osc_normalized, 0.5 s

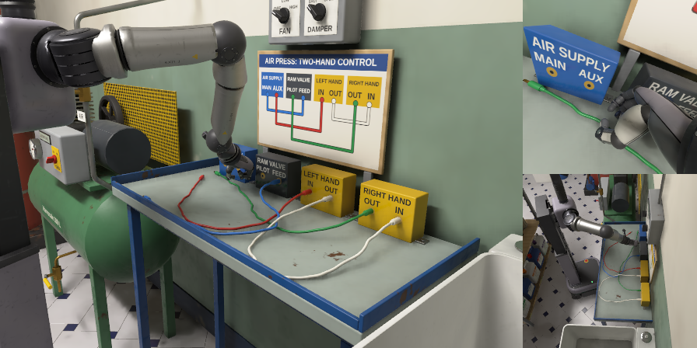R 527 -223 26, 27 41 -87, 84 -54 0, 8, tips 15 24 91, 15 54 92, 5 36 62, -8 34 56. Base. Camera -490 -865 386, 84 46 -27, 48 -88 1

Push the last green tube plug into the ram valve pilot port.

[0.049, 0.064, -0.143, 0.014, 0.007, 0.001, 0.79, 0.000, 0.000, 0.000, 0.000, 0.000, 0.000, 0.000, 0.000, 0.000, 0.000, 0.000, 0.000, 0.000, 0.000, 0.000]
